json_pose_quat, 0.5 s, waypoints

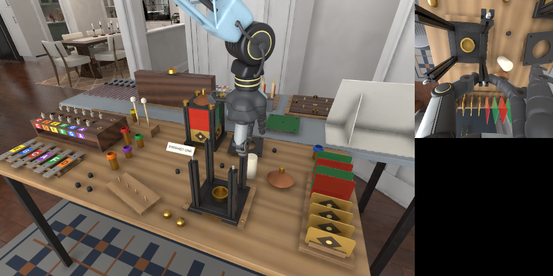R 629 -310 185, 6 0 -100, 99 -13 6, 13, tips 0 -20 174, 30 106 172, 0 16 176, -30 100 175. Base. Camera 99 -362 541, 81 25 -53, 27 -96 -4
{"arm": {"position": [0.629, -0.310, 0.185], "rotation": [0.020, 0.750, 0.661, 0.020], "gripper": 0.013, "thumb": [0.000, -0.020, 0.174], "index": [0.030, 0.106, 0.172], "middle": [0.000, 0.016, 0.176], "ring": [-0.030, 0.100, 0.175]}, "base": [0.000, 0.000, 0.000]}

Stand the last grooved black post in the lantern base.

{"arm": {"position": [0.629, -0.309, 0.174], "rotation": [0.022, 0.750, 0.661, 0.021], "gripper": 0.000, "thumb": [0.000, -0.014, 0.172], "index": [0.030, 0.107, 0.171], "middle": [0.000, 0.005, 0.172]}}
